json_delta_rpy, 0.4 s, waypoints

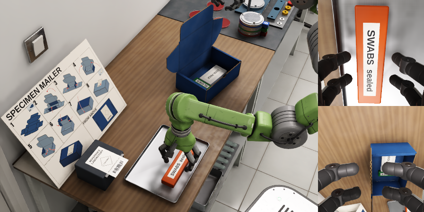R 627 -173 232, -2 25 -97, -100 -1 2, 28, tips 18 -22 131, 18 22 131, -18 22 131, -18 -22 131. L 363 398 41, 0 0 -100, 97 24 0, 57, tips 18 36 147, 18 -36 147, -18 -36 147, -18 37 147. Base. Camera -123 1032 1129, 46 -51 -72, -74 -67 0

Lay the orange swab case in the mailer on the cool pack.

{"right": {"position": {"x": 0.0, "y": 0.1, "z": 0.1}, "thumb": {"thumb_x": 0.0, "thumb_y": 0.1, "thumb_z": 0.0}, "index": {"index_x": 0.0, "index_y": 0.1, "index_z": -0.1}, "middle": {"middle_x": 0.0, "middle_y": 0.8, "middle_z": 0.3}, "ring": {"ring_x": 0.0, "ring_y": -0.1, "ring_z": -0.1}}, "left": {"position": {"x": -0.7, "y": -0.5, "z": -20.6}, "rotation": {"roll": 0.1, "pitch": -0.2, "yaw": 0.1}, "grip": 0.44, "thumb": {"thumb_x": 0.0, "thumb_y": -0.6, "thumb_z": 0.0}, "index": {"index_x": 0.0, "index_y": 0.7, "index_z": 0.0}, "middle": {"middle_x": 0.0, "middle_y": 0.6, "middle_z": -0.2}, "ring": {"ring_x": 0.0, "ring_y": -0.8, "ring_z": 0.0}}, "base": {"forward": -0.1, "left": 0.2, "turn_left": 0.0}}
